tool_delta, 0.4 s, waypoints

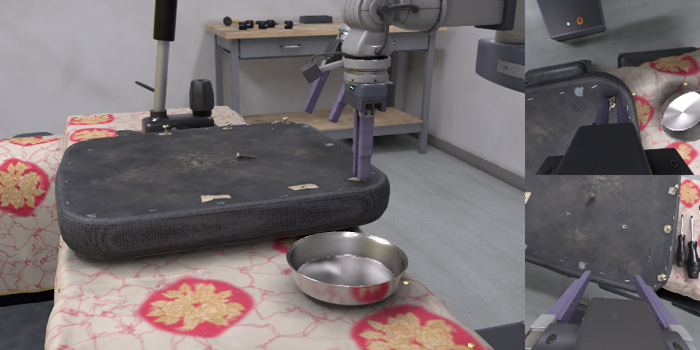R 114 261 1158, -41 88 -22, -47 0 88, 80. L 150 289 874, 0 100 0, 17 0 -99, 12. Camera 378, 0 32 95, 100 1 0

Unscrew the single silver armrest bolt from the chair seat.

R500500500 L501500500500500550506
